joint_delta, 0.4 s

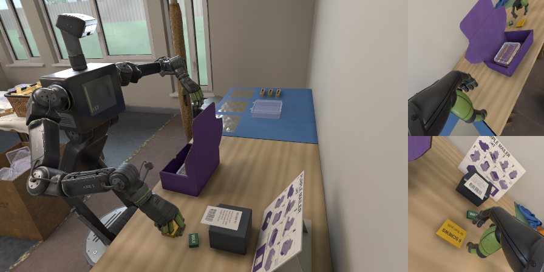R joints 40 39 -27 78 43 -66 8, 604 -333 49, -1 0 -100, 100 10 0, 46, tips 15 17 124, 24 77 126, 6 78 125, -10 40 66, -22 39 60. L joints 57 80 -46 130 78 -68 25, 402 271 217, 0 0 -100, -91 42 0, 60, tips 15 -9 124, 21 -84 125, 4 -84 125, -12 -85 122, -27 -87 109. Torso joints 419. Base. Camera 971 -785 658, -39 80 -46, 91 40 -8

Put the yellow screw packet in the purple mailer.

R481494494547467484552515t500492500i500508500m500507500r500500500l500500500 L500500500500500500500499t500500500i500500500m500500500r500499500l500500500 B500500500
